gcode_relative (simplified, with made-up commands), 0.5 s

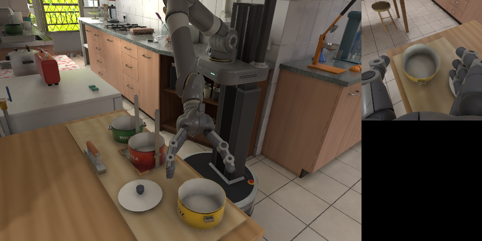R 549 619 129, 29 79 -55, 94 -34 0, 145, tips 0 -86 176, 30 83 178, 0 83 178, -30 83 178. Camera 861 1076 559, -42 -78 -46, -89 45 4

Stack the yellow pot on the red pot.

G91 G1 X2.7 Y8.8 Z-34.7 A0.1 B-0.4 C-1.6 S145.1
